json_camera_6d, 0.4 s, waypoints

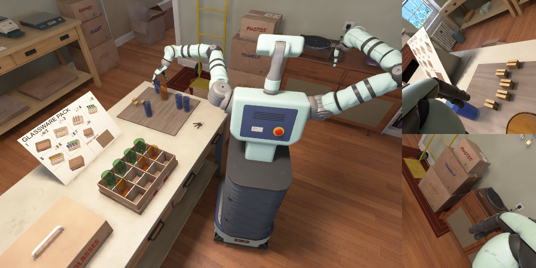R 718 -397 1242, 1 70 71, 17 -70 69, 81, tips 13 -10 103, 18 89 104, 3 90 105. L -265 -342 1480, 1 71 70, 81 -42 41, 80, tips 12 7 104, 18 -86 105, 3 -85 105. Base. Camera 1768, -1 -70 -71
{"right": {"position": [0.718, -0.397, 1.242], "rotation": [-0.986, -0.112, 0.122, 0.165, -0.701, 0.693], "gripper": 0.081, "thumb": [0.013, -0.010, 0.103], "index": [0.018, 0.089, 0.104], "middle": [0.003, 0.090, 0.105]}, "left": {"position": [-0.265, -0.342, 1.480], "rotation": [-0.589, -0.562, 0.580, 0.808, -0.421, 0.412], "gripper": 0.080, "thumb": [0.012, 0.007, 0.104], "index": [0.018, -0.086, 0.105], "middle": [0.003, -0.085, 0.105]}, "base": [0.000, 0.000, 0.000]}

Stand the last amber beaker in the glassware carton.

{"right": {"position": [0.717, -0.396, 1.241], "rotation": [-0.986, -0.111, 0.122, 0.165, -0.702, 0.693], "gripper": 0.081, "thumb": [0.013, -0.010, 0.103], "index": [0.018, 0.089, 0.104], "middle": [0.003, 0.090, 0.105]}, "left": {"position": [-0.260, -0.344, 1.535], "rotation": [-0.537, -0.595, 0.598, 0.844, -0.392, 0.367], "gripper": 0.080, "thumb": [0.013, 0.008, 0.105], "index": [0.018, -0.086, 0.105], "middle": [0.003, -0.086, 0.105]}, "base": [0.000, 0.000, 0.000]}
